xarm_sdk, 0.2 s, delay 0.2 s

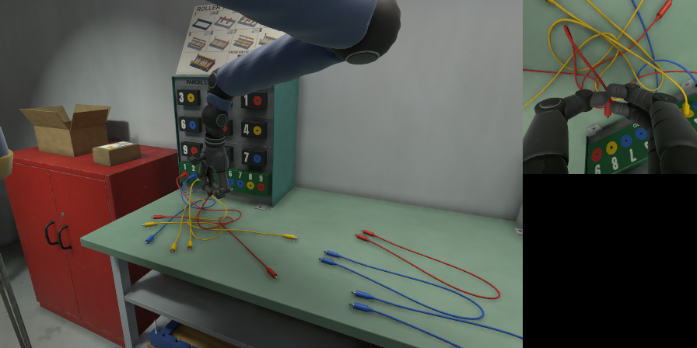R 735 -83 94, 14 15 -98, 44 88 20, 0, tips 0 -13 159, 15 4 160, -15 12 160. Base. Camera -42 -608 464, 86 40 -31, 42 -91 1
arm.set_servo_cartesian([735.4, -82.5, 93.7, 168.6, 3.4, 152.9])
arm.set_gripper_position(0)
arm.move_thumb(0.0, -13.1, 159.5)
arm.move_index(15.2, 4.2, 159.9)
arm.move_middle(-15.2, 11.6, 160.0)
base.move(0.0, 0.0, 0.0)

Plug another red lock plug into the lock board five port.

arm.set_servo_cartesian([800.4, -15.8, 80.4, 166.7, 8.5, 170.6])
arm.set_gripper_position(1)
arm.move_thumb(0.0, -0.3, 151.3)
arm.move_index(15.2, -4.3, 154.8)
arm.move_middle(-15.2, 0.9, 154.8)
